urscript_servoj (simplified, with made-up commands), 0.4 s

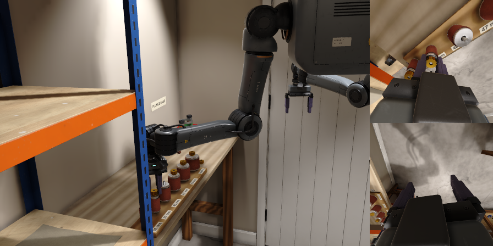R joints 30 -12 -31 74 22 -106 11, 534 9 255, 0 0 -100, 0 -100 0, 94. L joints 2 4 115 89 -63 -93 -26, -32 617 107, 0 0 -100, 44 -90 0, 27. Torso joints 687. Base. Camera -1108 374 668, 96 11 -27, 10 -99 -4
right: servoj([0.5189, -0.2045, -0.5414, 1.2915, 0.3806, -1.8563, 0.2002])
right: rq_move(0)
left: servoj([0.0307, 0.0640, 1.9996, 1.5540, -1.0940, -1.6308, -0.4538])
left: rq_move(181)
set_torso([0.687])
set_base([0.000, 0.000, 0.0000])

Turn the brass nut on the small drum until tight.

right: servoj([0.5187, -0.2034, -0.5418, 1.2933, 0.3805, -1.8576, 0.2002])
left: servoj([0.0233, 0.0865, 2.0166, 1.5243, -1.2284, -1.6352, -1.2088])
left: rq_move(216)
set_base([0.000, 0.000, 0.0001])
